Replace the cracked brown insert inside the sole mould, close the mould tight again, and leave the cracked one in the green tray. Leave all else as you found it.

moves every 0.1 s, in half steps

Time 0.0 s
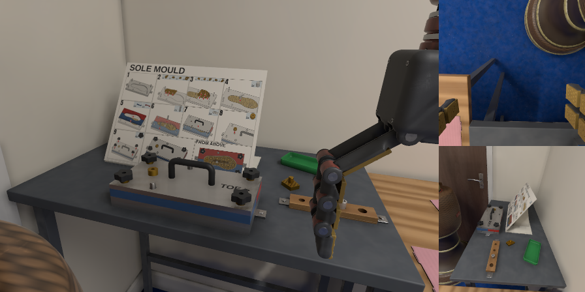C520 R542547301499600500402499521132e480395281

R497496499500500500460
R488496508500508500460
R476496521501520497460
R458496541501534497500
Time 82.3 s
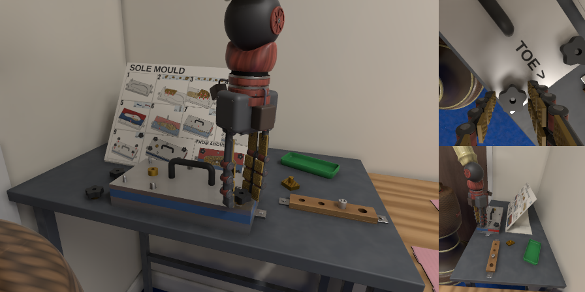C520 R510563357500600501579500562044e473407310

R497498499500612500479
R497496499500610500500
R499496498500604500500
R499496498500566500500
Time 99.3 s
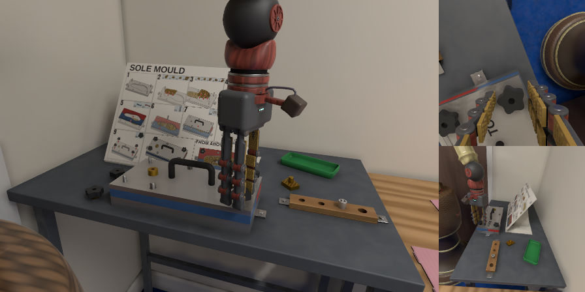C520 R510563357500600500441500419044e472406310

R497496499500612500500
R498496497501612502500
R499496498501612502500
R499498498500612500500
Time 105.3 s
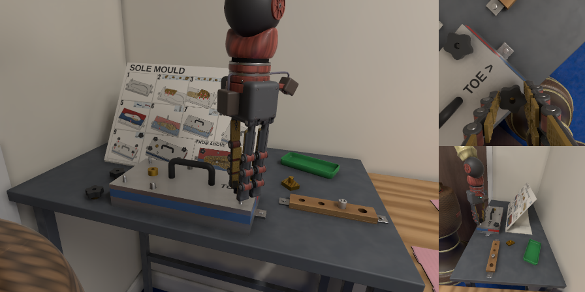C520 R510558357500600500548500412033e471404308

R527476504500548500500
R554490512500572500500
R577502517500590500500
R588512519500602500500
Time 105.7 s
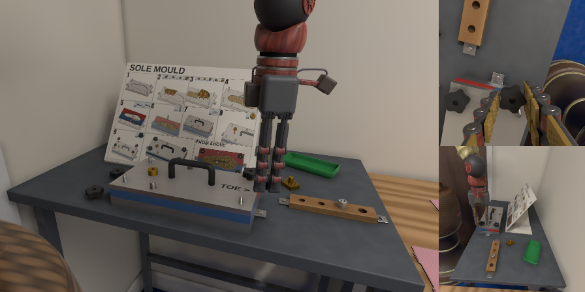C520 R523557360499600500493500400033e476406309

R592514522501606497500
R588514529501606497500
R580512540501606497500
R572514552501606497500
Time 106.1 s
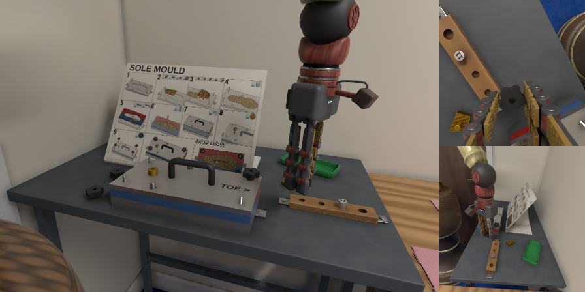C520 R540561366499600499430499428033e488414316

R566514564502606499500
R560514570502606499500
R556514568502602499500
R547512562501588497500
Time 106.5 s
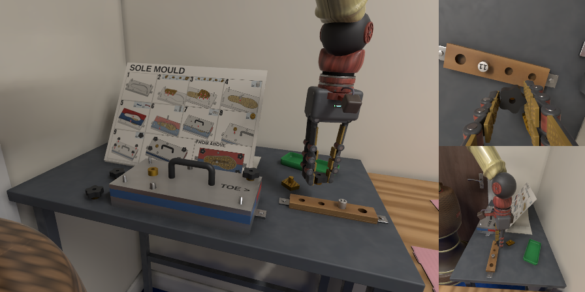C520 R555565383499600499400499507033e497426325

R539510551502574496500
R528516537503566498500
R519524524502560499500
R508530512502552499500
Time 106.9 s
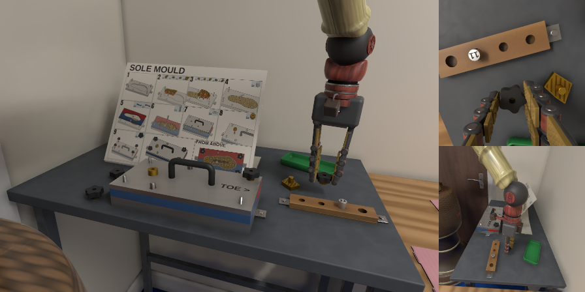C520 R561571390499600499415500552033e502435331

R501530504502542499500
R497524499502524499500
R499518498
R498510497500502500500
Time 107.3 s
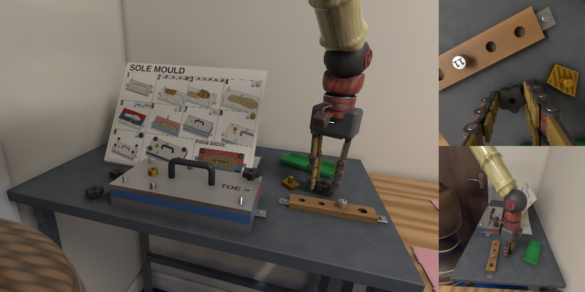C520 R561576391500600500424500565033e503439333

R498502497500500500511
hold
R497496499
hold
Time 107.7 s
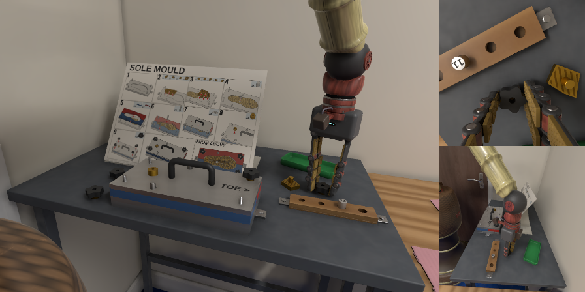C520 R561577391500600500424500565035e503439333

hold
hold
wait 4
R497494499
hold
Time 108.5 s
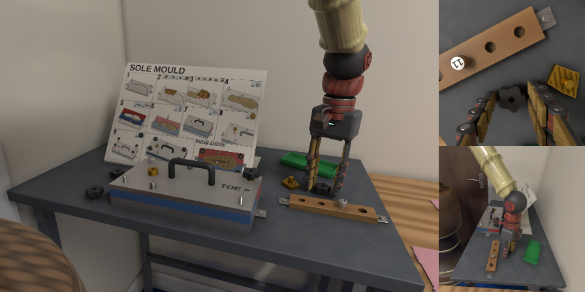C520 R561577391500600500424500565044e503439333

hold
hold
R498478497
R496460498500502500500
R496456498500512500500
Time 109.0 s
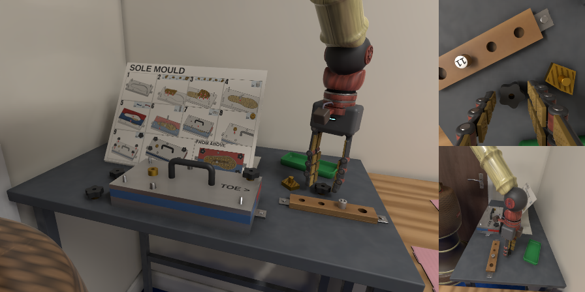C520 R561573391500600500424500565044e502437332

R491466497500528500500
R479470495500554500500
R463470492500576500500
R449470489500592500500
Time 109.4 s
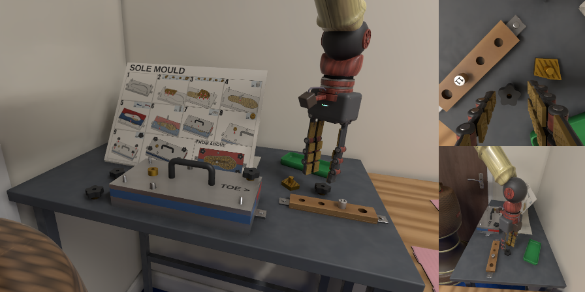C520 R558567390500600500446500584044e499431330

R440470487501600502500
R439470486501604502500
R438472484501604502500
R437474485501604502500
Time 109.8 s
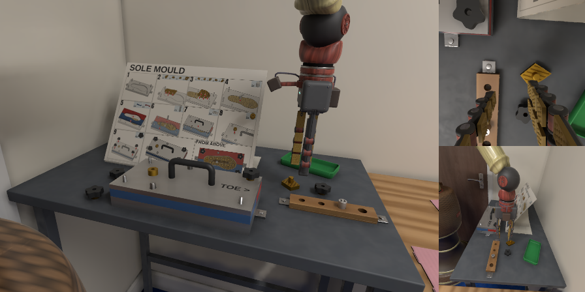C520 R544561387500600500527500596044e491422326

R438474487501604502500
R435476486499604503500
R435480486499604503500
R437484485498602501500
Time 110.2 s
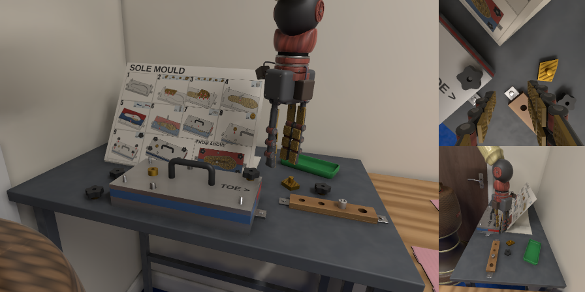C520 R531556384500600501587500550044e482415323

R437488485500598500500
R445492487501584502500
R454492490501570502500
R468494493499550503500
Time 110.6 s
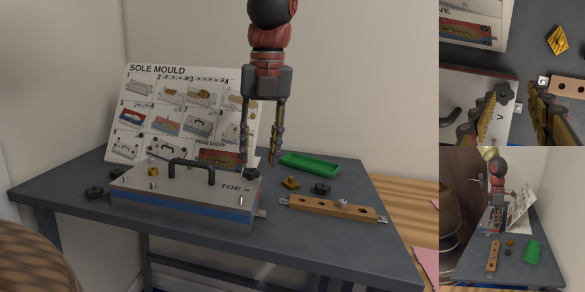C520 R520555382500600501599500488044e476411320

R479494495501532502500
R491496497500516500500
R496496498500506500500
hold
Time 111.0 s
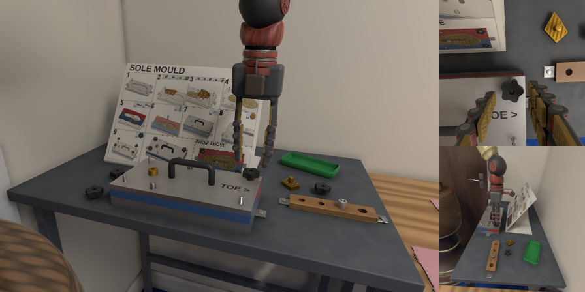C520 R517555381500600500596500473044e474410320

hold
R498514497
R495530496
R495534496
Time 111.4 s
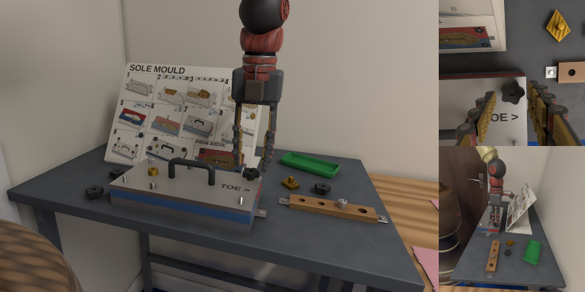C520 R517558381500600500596500473044e475412321

R499524498500500500479
R499516498
R499512498
hold
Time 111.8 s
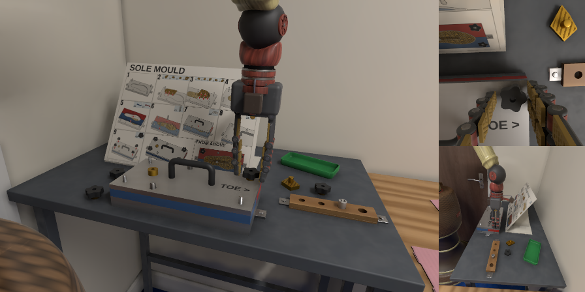C520 R517563381500600500596500473043e477414323

R499500498
hold
hold
hold
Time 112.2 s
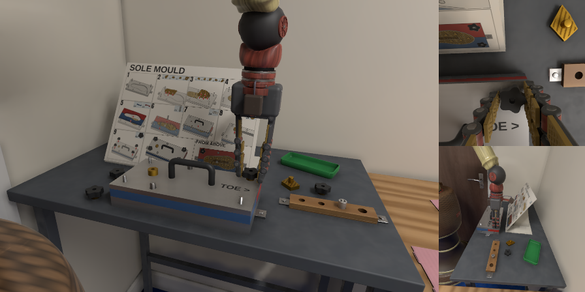C520 R517564381500600500596500473033e477414323

hold
R497496499500454500500
R497496499499406498500
R497496499499388498500
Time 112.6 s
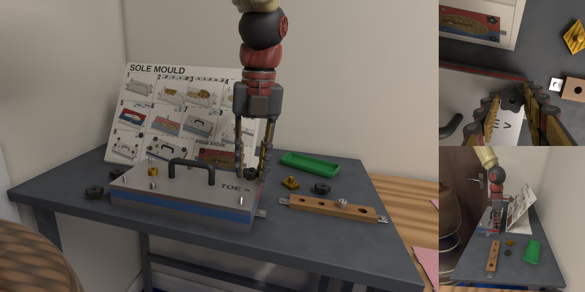C520 R517564381500600500600500506033e477414323

R497496499500388500500
R497496499500388500500
R497496499500388500500
R497496499500388500500
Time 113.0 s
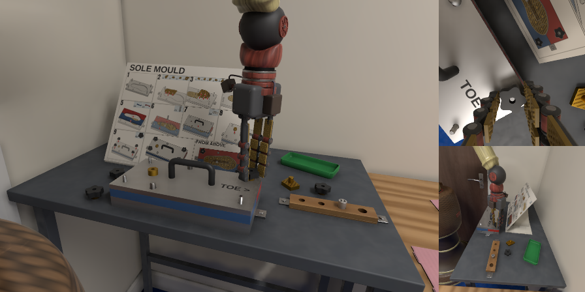C520 R517564381500600500562501578033e477414324

R497496499500388500500
R497496499500388500500
R497496499500388500500
R497496499500388500500
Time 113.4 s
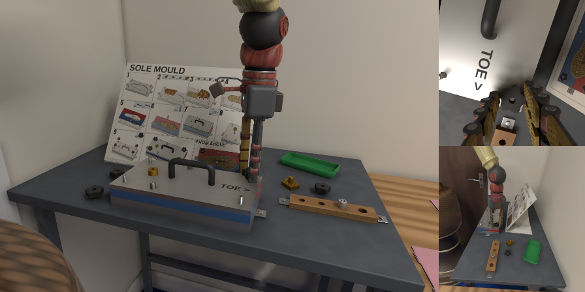C520 R517563381499600499484500599033e477415324

R497496499502388499500
R497496499502388499500
R497496499500388500500
R496496498500388500500
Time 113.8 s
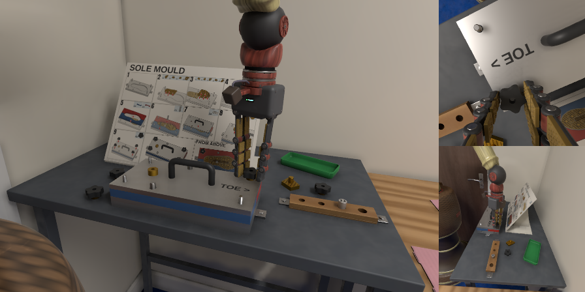C520 R517563381500600500416500554033e477415324

R496496498499388498500
R496496498499388498500
R496496498499388498500
R496496498501388497500
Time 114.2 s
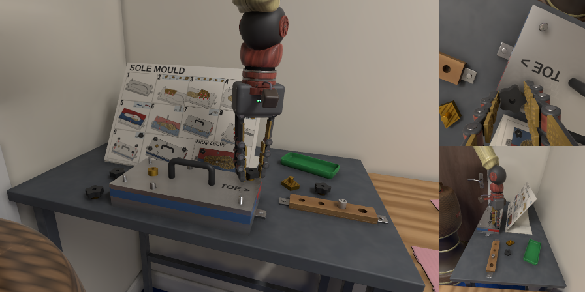C520 R517563381500600500404500473033e477414324

R496496498501388497500
R496496498501388497500
R496496498501388497500
R496496498501388497500
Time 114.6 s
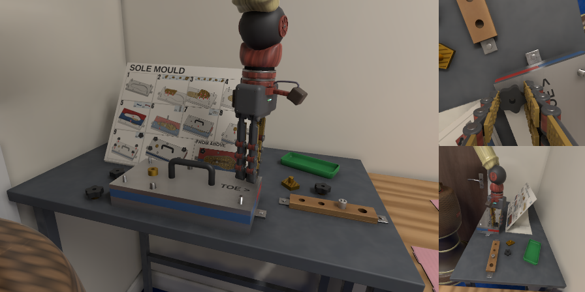C520 R517563381500600500455500411033e477414323

R496496498502396499511
R496496498500432500500
R496496498500472500500
R498496497502492499500
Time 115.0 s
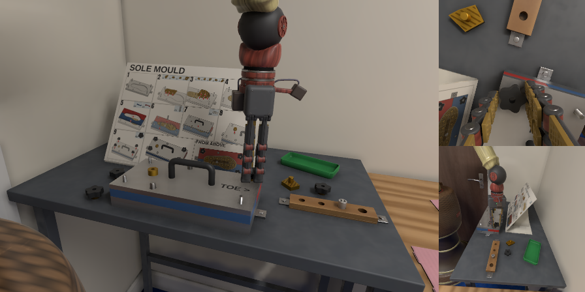C520 R517563381500600499506499400040e477414324

R499496498
hold
hold
hold
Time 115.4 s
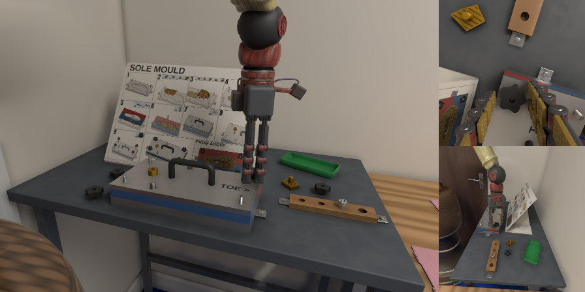C520 R517563381500600500507500400044e477414323

hold
R499496498500548500500
R499496498500594500500
R499496498500610500500
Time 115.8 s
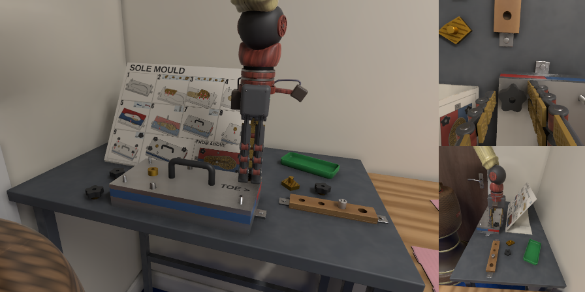C520 R517563381500600500473500404044e477414323

R498496497500612500500
R498496497501612502500
R499498498501612502500
R499498498500612500500
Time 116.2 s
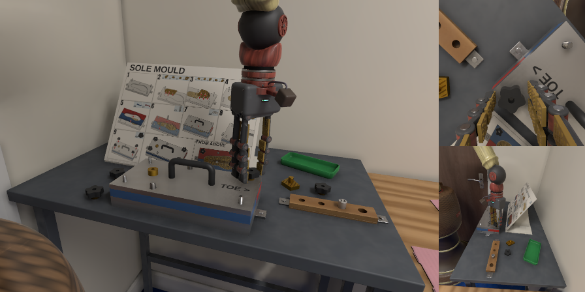C520 R517563381500600500410500456044e477414323

R499496498500612500500
R498496497500612500500
R498496497500612500500
R497496499500612500500
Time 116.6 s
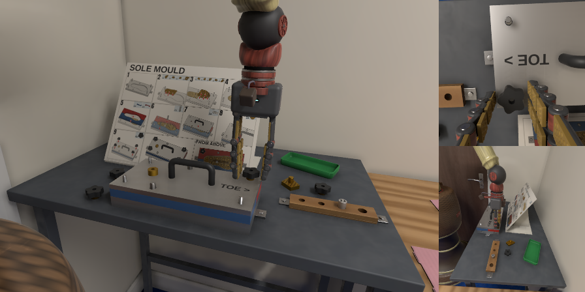C520 R517563381500600500404500527044e477414323

R497496499500612500500
R498498497501612502500
R498498497501612502500
R499496498500612500500
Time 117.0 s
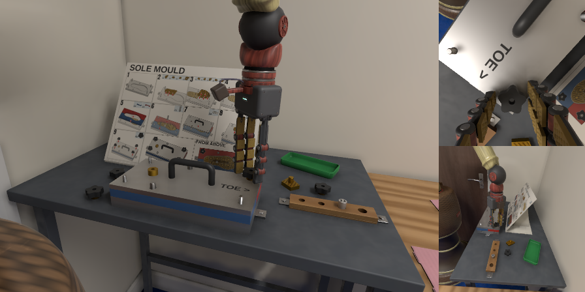C520 R517563381499600500456500590044e477414323

R499496498500610500500
R497496499502610499500
R497496499500612500500
R497496499500612500500
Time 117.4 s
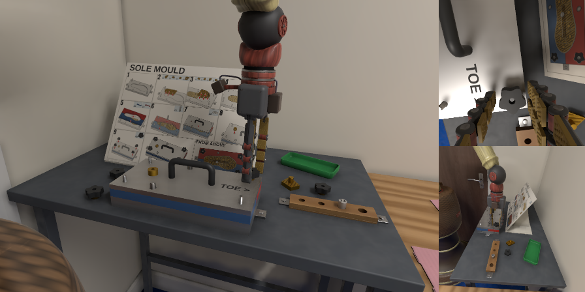C520 R517563381500600500546500589044e477414323

R499498498500612500500
R498496497502612499500
R498496497503612501479
R497496499501612502500
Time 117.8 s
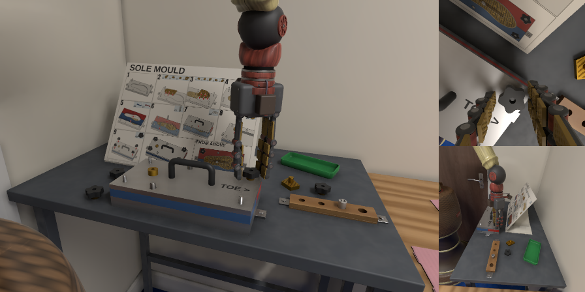C520 R517563381500600500594500535044e477414323

R499498498500604500500
R500498500500566500500
hold
hold
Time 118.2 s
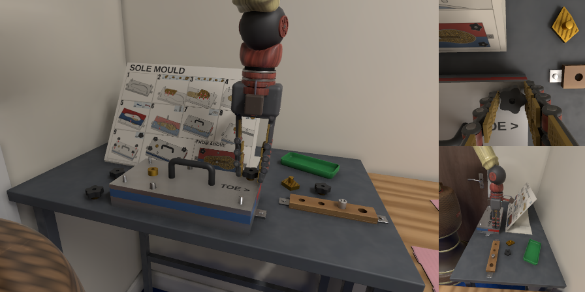C520 R517563381499600500597501475034e477414323

hold
hold
hold
R496496498499454498500
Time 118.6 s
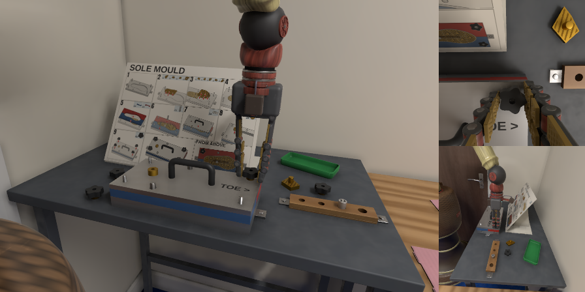C520 R517563381499600500597501475033e477414323

R496496498499408498500
R498496497500390500500
R498496497500388500500
R498496497501388497500
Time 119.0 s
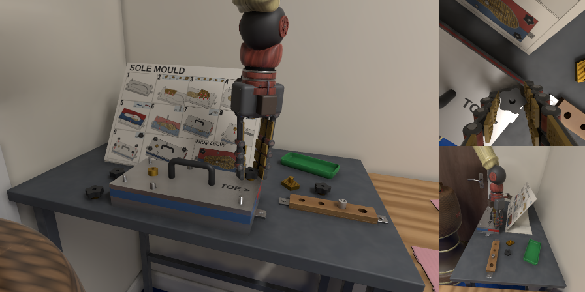C520 R517563381499600500588501548033e477414323

R499496498501388497500
R499496498500388500500
R497496499500388500500
R497496499501388497500
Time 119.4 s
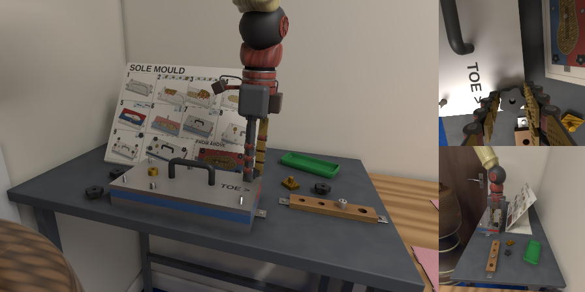C520 R517563381499600500523500597033e477414323

R497496499501388497500
R497496499500388500500
R497496499500388500500
R497496499500388500500
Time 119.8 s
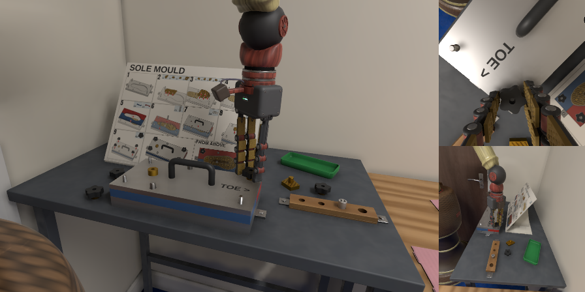C520 R517563381500600500443500582033e477414323

R497494499500388500500
R497494499499388498500
R497494499499388498500
R497494499499388498500
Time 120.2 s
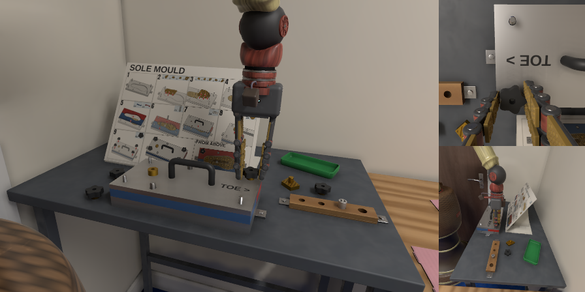C520 R517563381500600500401500513033e477414323

R497494499499388498500
R497494499501388497500
R496496498501388497500
R496496498502388499500
